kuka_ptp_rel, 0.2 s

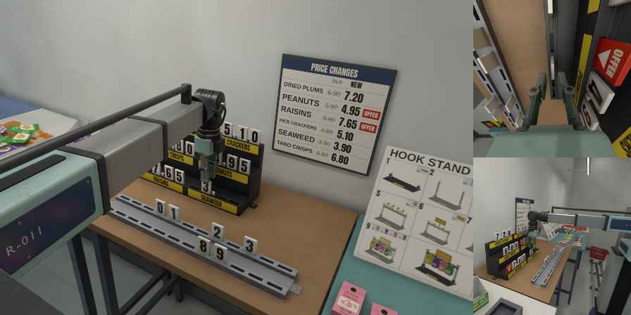R joints 81 88 160 160 0 -88 -80, 175 -770 102, 0 0 -100, -1 -100 0, 20. Torso joints 689. Base. Camera -296 -53 612, 41 -78 -46, -87 -49 5

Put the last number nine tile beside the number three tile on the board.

PTP_REL {A1 1.52, A2 0.66, A3 -15.7, A4 -15.7, A5 0.00, A6 -0.67, A7 -1.52}
